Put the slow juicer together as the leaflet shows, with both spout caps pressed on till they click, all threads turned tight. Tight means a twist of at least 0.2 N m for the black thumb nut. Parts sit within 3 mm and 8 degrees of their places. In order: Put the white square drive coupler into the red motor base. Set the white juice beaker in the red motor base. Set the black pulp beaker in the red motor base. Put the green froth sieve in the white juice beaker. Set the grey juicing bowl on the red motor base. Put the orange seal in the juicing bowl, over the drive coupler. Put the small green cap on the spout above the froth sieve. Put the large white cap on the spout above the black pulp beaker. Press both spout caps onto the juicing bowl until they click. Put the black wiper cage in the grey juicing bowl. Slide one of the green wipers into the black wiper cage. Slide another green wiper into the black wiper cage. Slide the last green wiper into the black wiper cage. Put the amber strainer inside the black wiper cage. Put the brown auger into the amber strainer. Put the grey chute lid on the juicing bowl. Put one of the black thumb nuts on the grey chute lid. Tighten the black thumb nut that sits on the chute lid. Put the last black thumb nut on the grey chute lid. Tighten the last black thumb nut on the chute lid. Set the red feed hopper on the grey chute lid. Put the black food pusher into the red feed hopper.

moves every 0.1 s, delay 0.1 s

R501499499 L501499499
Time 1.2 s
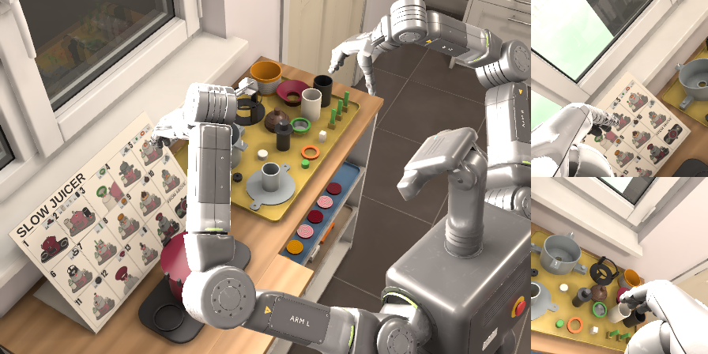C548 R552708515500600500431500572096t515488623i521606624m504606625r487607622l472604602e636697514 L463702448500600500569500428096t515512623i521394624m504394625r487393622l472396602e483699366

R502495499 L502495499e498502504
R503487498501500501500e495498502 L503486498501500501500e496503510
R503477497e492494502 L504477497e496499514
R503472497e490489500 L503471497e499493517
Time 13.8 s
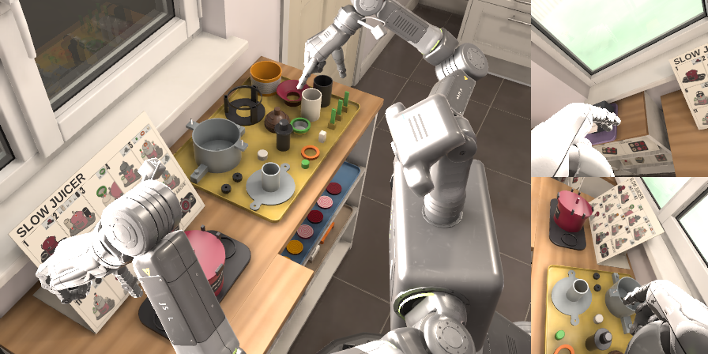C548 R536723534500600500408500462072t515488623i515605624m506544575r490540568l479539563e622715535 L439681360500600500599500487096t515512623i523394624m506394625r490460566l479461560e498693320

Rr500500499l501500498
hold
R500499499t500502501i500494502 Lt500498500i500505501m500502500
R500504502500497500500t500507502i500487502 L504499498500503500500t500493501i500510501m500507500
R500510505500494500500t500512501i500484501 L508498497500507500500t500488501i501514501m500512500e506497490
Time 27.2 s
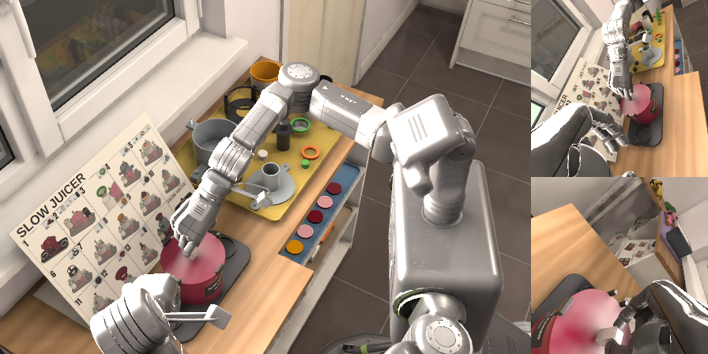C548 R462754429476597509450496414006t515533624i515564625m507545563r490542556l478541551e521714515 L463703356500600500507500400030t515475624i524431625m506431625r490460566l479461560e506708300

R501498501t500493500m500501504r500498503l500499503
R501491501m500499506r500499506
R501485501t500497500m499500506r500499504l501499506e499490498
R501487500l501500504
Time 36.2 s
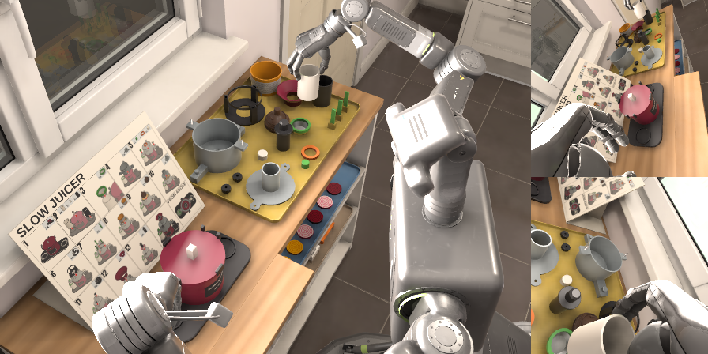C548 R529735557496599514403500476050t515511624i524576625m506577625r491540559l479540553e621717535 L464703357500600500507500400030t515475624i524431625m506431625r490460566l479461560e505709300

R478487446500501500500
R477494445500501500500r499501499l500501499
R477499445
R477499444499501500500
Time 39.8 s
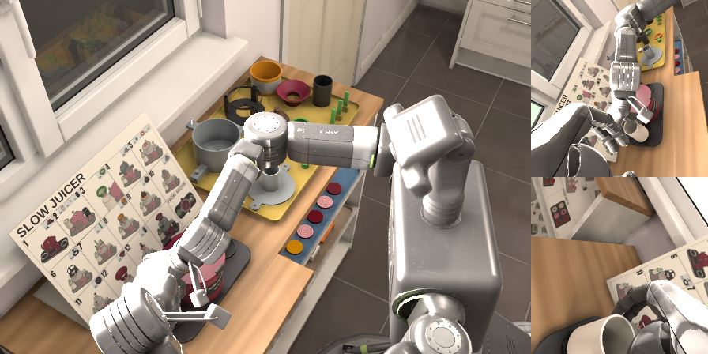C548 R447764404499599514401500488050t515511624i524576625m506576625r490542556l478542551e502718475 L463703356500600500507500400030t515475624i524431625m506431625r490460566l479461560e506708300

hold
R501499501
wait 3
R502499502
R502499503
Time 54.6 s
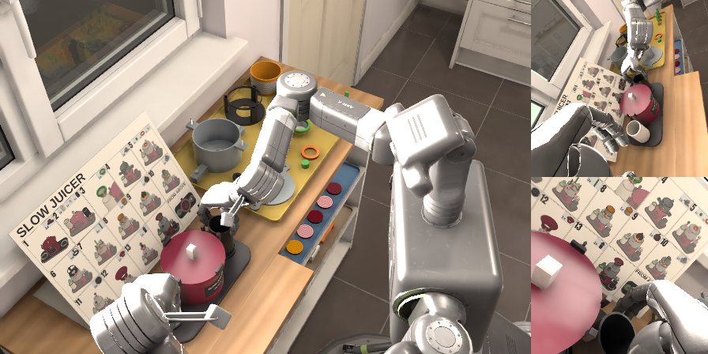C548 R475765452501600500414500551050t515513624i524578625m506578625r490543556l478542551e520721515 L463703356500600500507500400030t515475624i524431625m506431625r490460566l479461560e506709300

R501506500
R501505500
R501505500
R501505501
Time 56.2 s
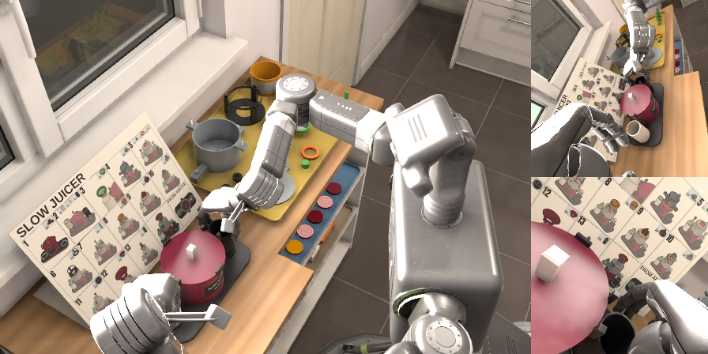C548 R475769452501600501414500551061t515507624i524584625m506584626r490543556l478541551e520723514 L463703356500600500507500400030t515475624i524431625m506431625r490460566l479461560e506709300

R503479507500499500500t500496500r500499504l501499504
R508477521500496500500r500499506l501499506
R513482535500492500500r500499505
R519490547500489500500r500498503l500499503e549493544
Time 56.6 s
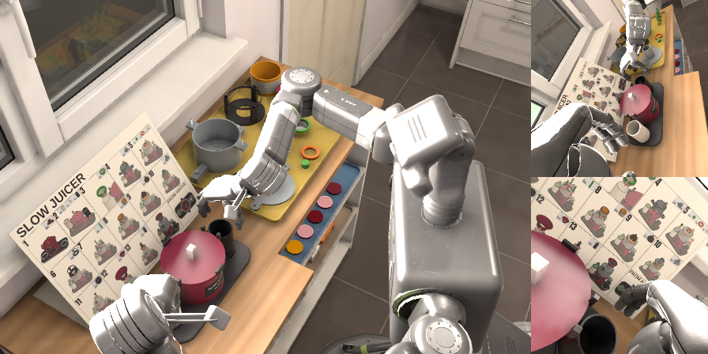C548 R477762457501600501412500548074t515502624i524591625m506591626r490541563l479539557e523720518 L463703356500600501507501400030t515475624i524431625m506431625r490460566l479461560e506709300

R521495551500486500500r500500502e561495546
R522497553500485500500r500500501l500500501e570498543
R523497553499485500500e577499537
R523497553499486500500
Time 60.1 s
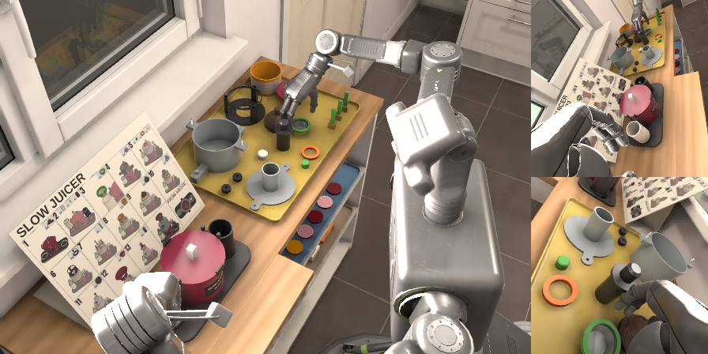C548 R527775559500600500420500439074t514502624i524591625m506591626r490540566l478539559e611717540 L464703357500600500507500400030t515475624i524431625m506431625r490460566l479461560e506708300

R501516498500501500500
R501520498
R500516499
R500509499
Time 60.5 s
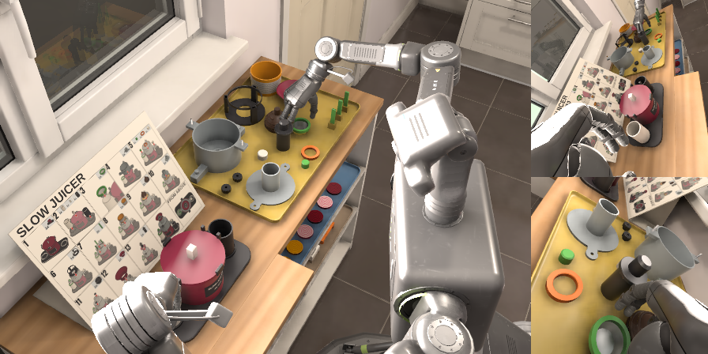C548 R527782559500600500420500440074t515502624i524591625m506591626r490540566l478539559e610717540 L464703357500600500507500400030t515475624i524431625m506431625r490460566l479461560e506708300

hold
R500499499
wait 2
Rt501505500i500495500m500495500
hold
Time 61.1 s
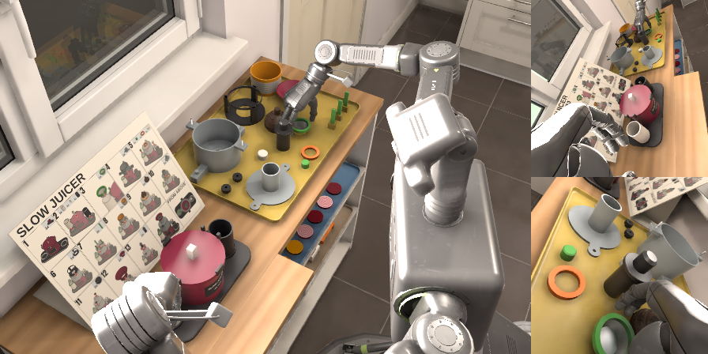C548 R527783559500600500420500440074t515502624i524590625m506591626r490540566l478539559e610717540 L464703357500600500507500400030t515475624i524431625m506431625r490460566l479461560e506708300

Rt500505500i500495500m500495500
Rt500505500i500495500m500495500
Rt500505500i500495500m500495500
Rt500504500i500495500m500495500
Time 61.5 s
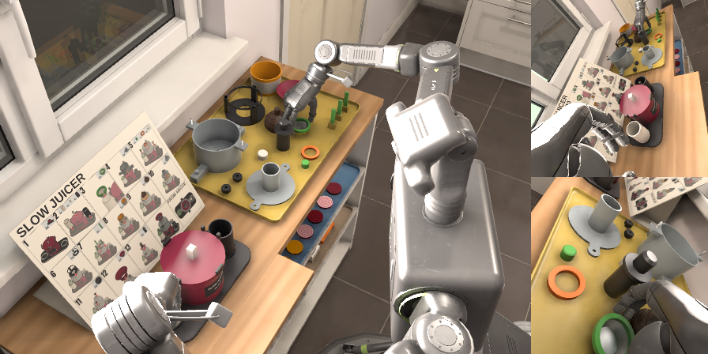C548 R527783559500600500420500440060t515508624i524583625m506584626r490540566l478539559e610717540 L464703357500600500507500400030t515475624i524431625m506431625r490460566l479461560e506708300

Rt500504500i500495500m500495500
Rt500499500i500495500m500494500
Rt500502500i500499500m500499499
R500497499t500509500i499498500m500498499r500500499l501500499
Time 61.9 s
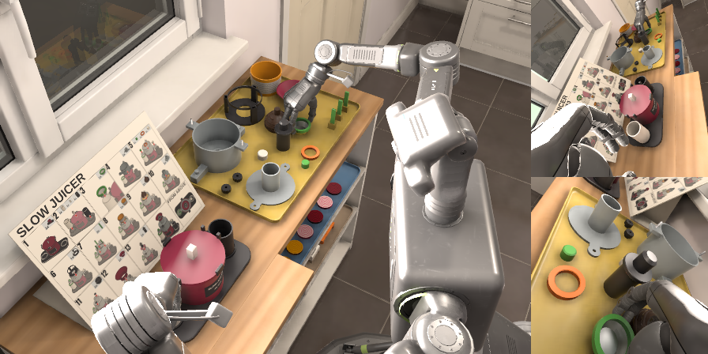C548 R527783559500600500420500440055t515509624i524578625m506579626r490540566l478539559e610717540 L464703357500600500507500400030t515475624i524431625m506431625r490460566l479461560e506708300

R502487500t501516499i499496500m500496499r500500497l501500497
R504474500t501516498i499494499m500494498e508502497
R507458501500501500500t501515498i499492499m500492498r500500497l501500497e511502496
R508448500500502500500i499491499m500491498r500500497l501501498e511502496
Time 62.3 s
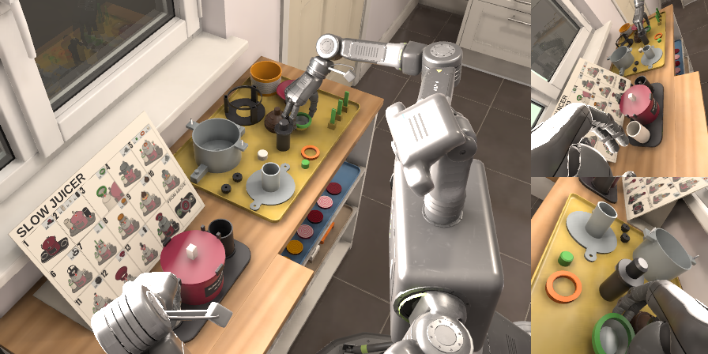C548 R528777559500600500420500440052t515512624i524580625m506580625r490540563l479539557e611717540 L464703357500600500507500400030t515475624i524431625m506431625r490460566l479461560e505709300

R504444493500502500500l501501498
R498448481500502500500m500492499r500500497l500500498
R487463465500503499500
R478478454500505499500t500516498r500501497l500500498
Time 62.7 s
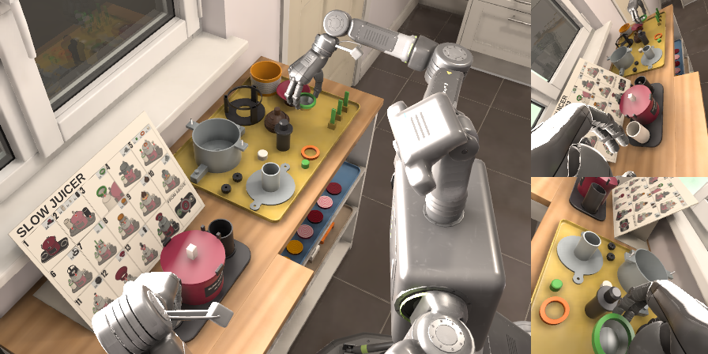C548 R529756555499600500418499443052t515512624i524579625m506579625r490540560l479540554e615717538 L464703357500600500507500400030t515475624i524431625m506431625r490460566l479461560e506708300

R473489447500506500500
R472492446500505500500
R472493446500504500500r499501499l500501499
R472494446499504500500
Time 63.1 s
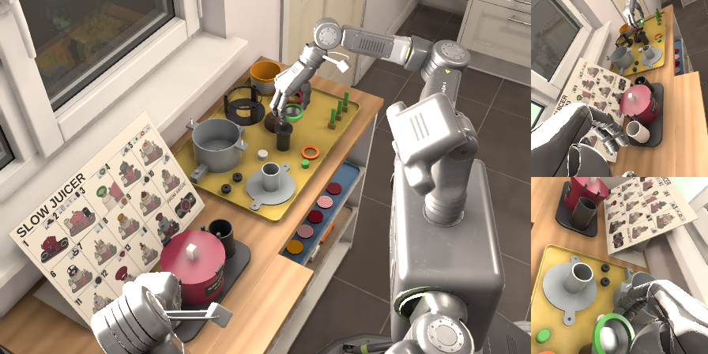C548 R518751534501600501414501449052t515512624i524579625m506579625r490541558l479540552e613716539 L464703357500600500507500400030t515475624i524431625m506431625r490460566l479461560e506708300

R473494446499505501500
R472493445499505501500r500501499l500501499
R472493445500505501500
R472494446500504500500
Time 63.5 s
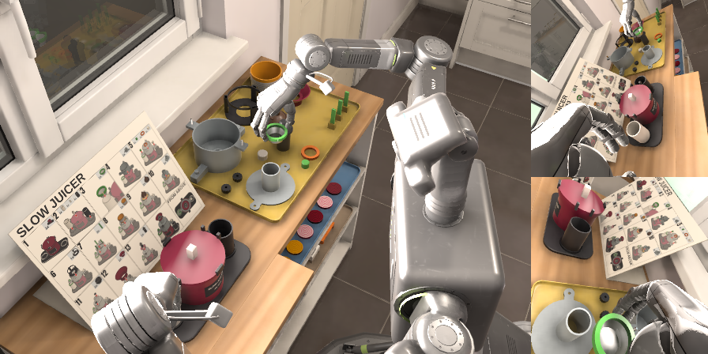C548 R506749512500600500411500455052t515512624i524579625m506579625r490542557l478541551e602715542 L464703357500600500507500400030t515475624i524431625m506431625r490460566l479461560e506708300

R472494446500504500500
R473493447499505500500
R473493446499505501500
R473493446500505501500e438498493
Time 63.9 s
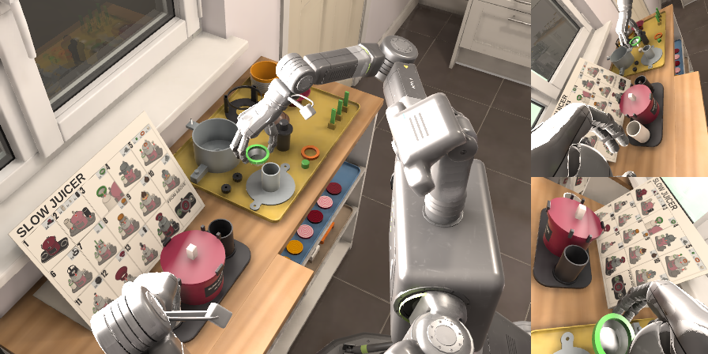C548 R495747490501600500408501460052t515512624i524579625m506579625r490542556l478542551e582716544 L464703357500600500507500400030t515475624i524431625m506431625r490460566l479461560e506708300

R473493446500504501500e436495487
R474493447500504500500e438491482
R473493446500505500500
R473494446500505501500
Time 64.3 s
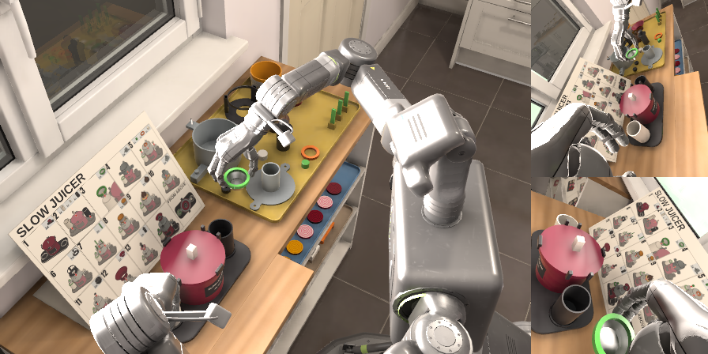C548 R483745469501600500406501466052t515512624i524579625m506579625r490542556l478542551e556715540 L463703357500600500507500400030t515475624i524431625m506431625r490460566l479461560e505709300

R474494447500504501500
R474494447500504501500
R474493448500505500500t502515498i500492499r500501499e451490458
R474493447499505500500e455490454
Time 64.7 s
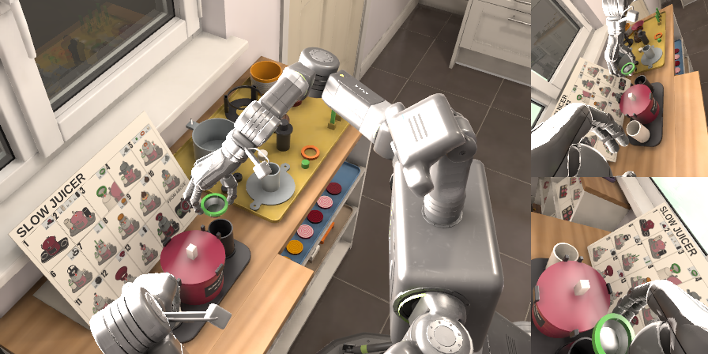C548 R472743447500600500404500472052t515512624i524579625m506579625r490542556l478542551e532712526 L463703356500600500507500400030t515475624i524431625m506431625r490460566l479461560e506708300

R473493447499504501500e460489451
R473494448500504501500e465490449
R474494447500505501500e469491447
R474496447500505501500e473493445
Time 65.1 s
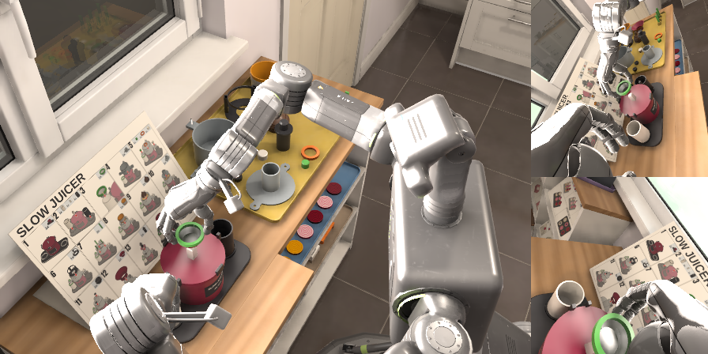C548 R460740425501600500402501478052t515512624i524579625m506579625r490543556l478542551e515707506 L463703356500600500507500400030t515475624i524431625m506431625r490460566l479461560e506708300

R474505450500506501500
R475516457500506501500
R482533471499504500500
R490542488499503501500
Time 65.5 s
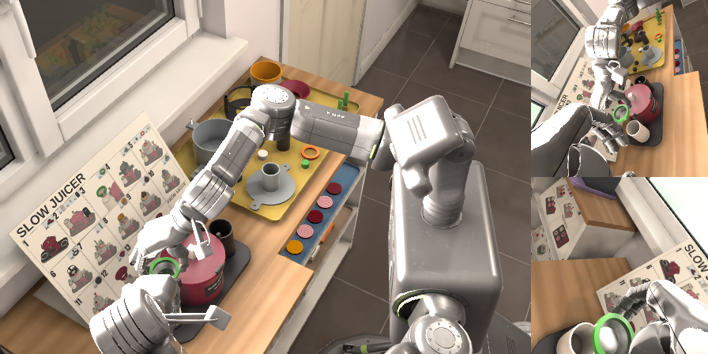C548 R450744405501600501401501486052t515512624i524579625m506579625r490543556l478542551e505706484 L463703356500600501507500400030t515475624i524431625m506431625r490460566l479461560e506709300

R496539501e498520499
R500527505
R501513504
hold
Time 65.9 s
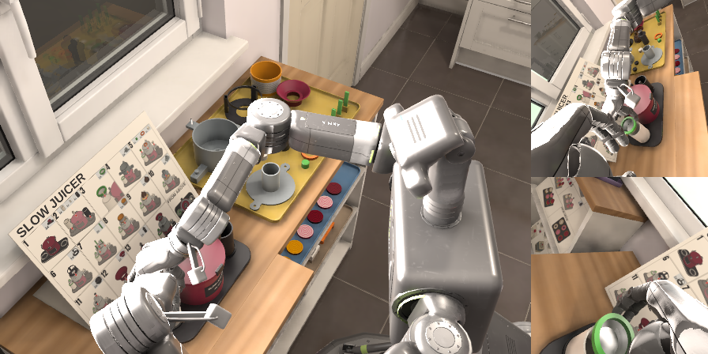C548 R448759405500600500401500488052t515512624i524579625m506579625r490543556l478542551e504714481 L463703356500600500507500400030t515475624i524431625m506431625r490460566l479461560e505708300

R501499501
hold
hold
hold
hold
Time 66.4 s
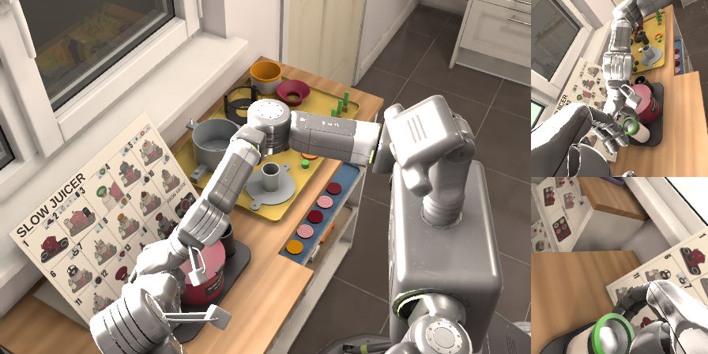C548 R448759405500600500401500488052t515512624i524579625m506579625r490543556l478542551e504715481 L463703356500600500507500400030t515475624i524431625m506431625r490460566l479461560e506709300

R502499502
hold
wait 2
R501500502499500500500
R501501503498500500500
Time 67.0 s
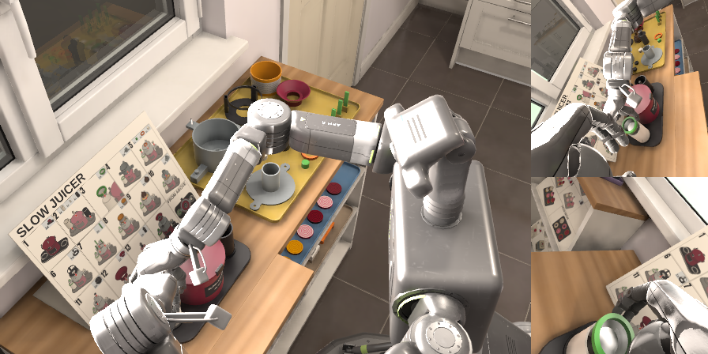C548 R448759405500600500401500488052t515512624i524579625m506579625r490543556l478542551e504715482 L463703356500600500507500400030t515475624i524431625m506431625r490460566l479461560e506709300

R501503503
R501505502499500500500
R501509500
R501511500
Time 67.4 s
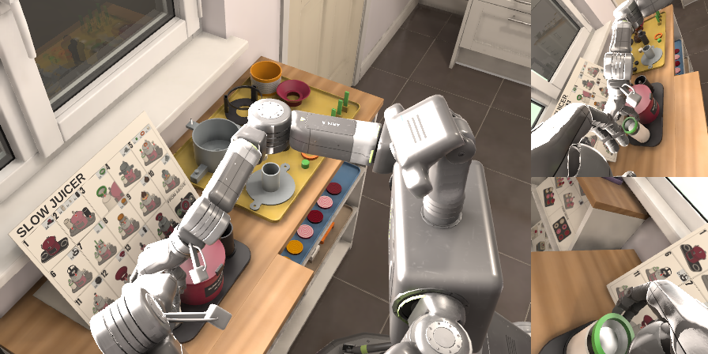C548 R448761406500600498401500488052t515512624i524579625m506579625r490543556l478542551e504716483 L463703356500600500507500400030t515475624i524431625m506431625r490460566l479461560e505709300

R501510500
R501506501
hold
hold
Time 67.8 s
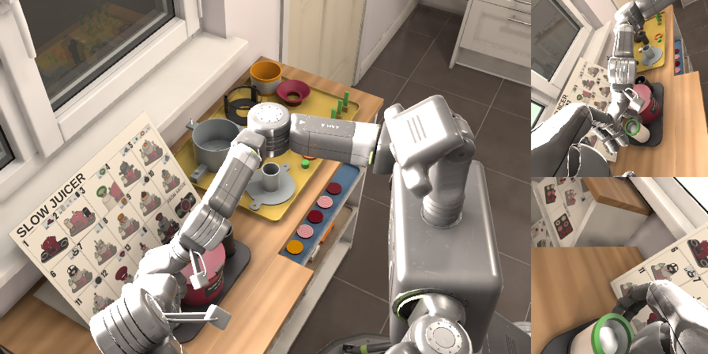C548 R448765405500600498401500488052t515512624i524579625m506579625r490543556l478542551e504719483 L463703356500600501507500400030t515475624i524431625m506431625r490460566l479461560e506709300

hold
R501499501t500508500i499496500m500496500
R501499501500501500500t499500500i500499500m500499500
Rt500499500i500501500m500501500
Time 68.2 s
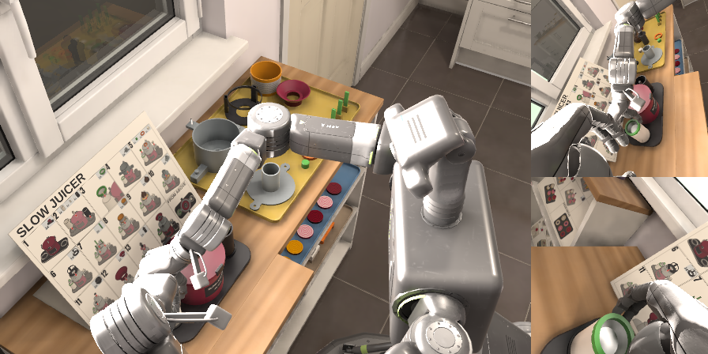C548 R448765405500600498401500488053t515511624i524579626m506579626r490543556l478542551e504719483 L463703356500600500507500400030t515475624i524431625m506431625r490460566l479461560e506709300

Rt500499500i500502500m500502500
Rt500499500i500503500m500503500
R501498501500499500500t500498500i500503500m500503500
R502492501t500494500i500508500m500507500r500499504l500499503
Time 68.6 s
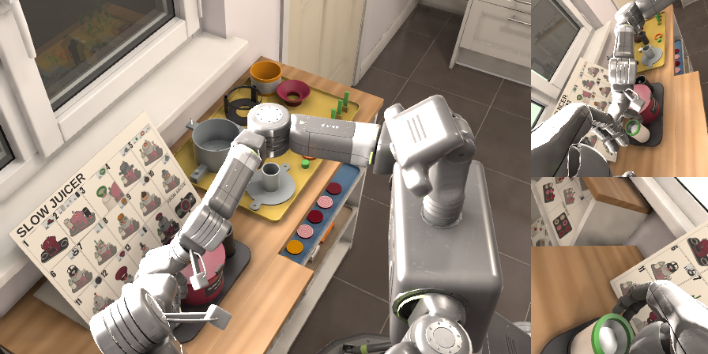C548 R448765405500600498401500489057t515509624i524582626m506582626r490543556l478542551e504719483 L463703356500600500507500400030t515475624i524431625m506431625r490460566l479461560e506709300

R501486501t500496500r500499503
R501487500r500498506l501498506
Rr500499504
Rl500500503
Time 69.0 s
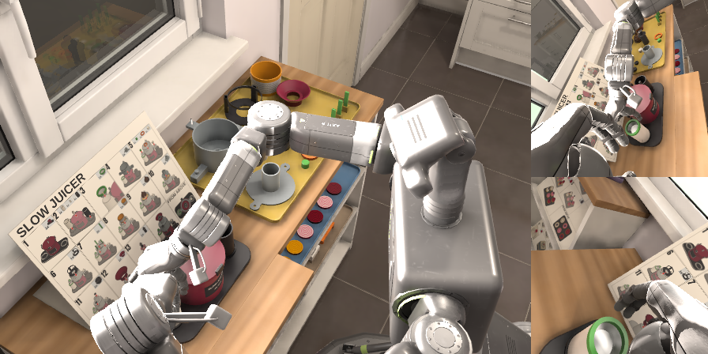C548 R448761405500600498401500488068t515505624i524589626m506588626r490541561l478540556e504717483 L464703356500600500507500400030t515475624i524431625m506431625r490460566l479461560e506709300

Ri499500500r500500502l500500502
Rr500500502l500500502
Rt500499500i500502499m500501499
Rt500489500i500513497m500508499r500500503l500500502
Rt500475495i499527491m499521495r498507529l501500517
Rt500466486i498534484m498530489r496541549l497518540
